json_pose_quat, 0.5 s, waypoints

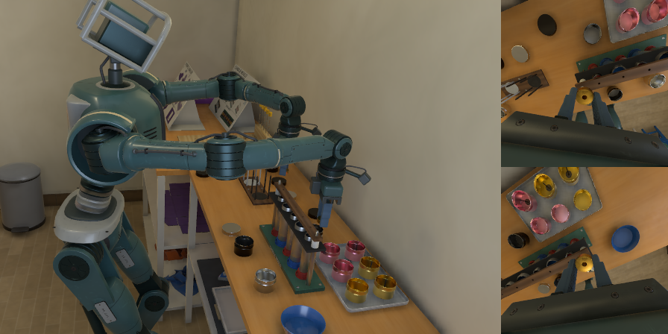R 597 -226 231, 0 -1 -100, -3 -100 1, 29. L 532 65 234, 0 1 -100, -30 -95 -1, 29. Base. Camera 289 -1234 830, 9 90 -41, 99 -6 9
{"right": {"position": [0.597, -0.226, 0.231], "rotation": [0.005, 1.000, -0.016, 0.001], "gripper": 0.029}, "left": {"position": [0.532, 0.065, 0.234], "rotation": [0.005, -0.988, 0.152, 0.001], "gripper": 0.029}, "base": [0.000, 0.000, 0.000]}

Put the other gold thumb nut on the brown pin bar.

{"right": {"position": [0.588, -0.225, 0.232], "rotation": [0.007, 1.000, -0.016, -0.005], "gripper": 0.000}, "left": {"position": [0.524, 0.068, 0.233], "rotation": [0.005, -0.988, 0.152, 0.005], "gripper": 0.000}}
